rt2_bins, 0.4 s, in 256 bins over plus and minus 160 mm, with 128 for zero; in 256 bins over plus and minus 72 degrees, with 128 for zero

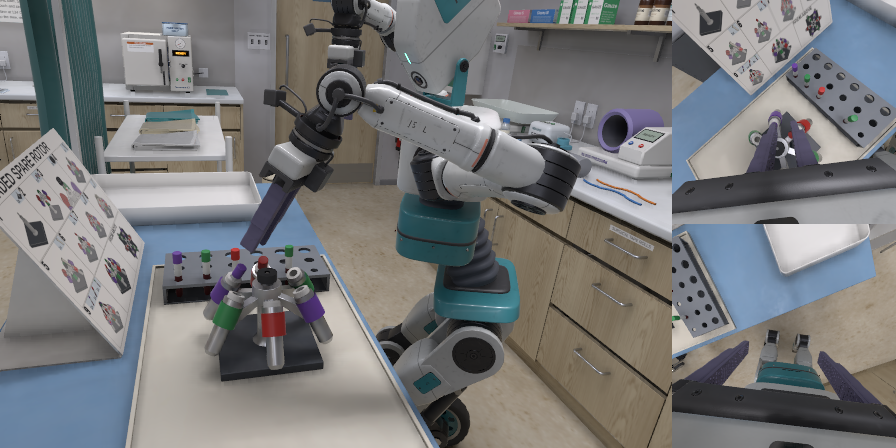R 299 57 281, 0 0 -100, 0 -100 0, 128. L 294 573 178, 46 4 -89, -7 -99 -8, 25. Base. Camera 13 1221 486, 22 -90 -37, -96 -26 6

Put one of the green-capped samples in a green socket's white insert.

0 128 128 128 128 128 128 0 128 86 122 122 144 152 205 128 128 128
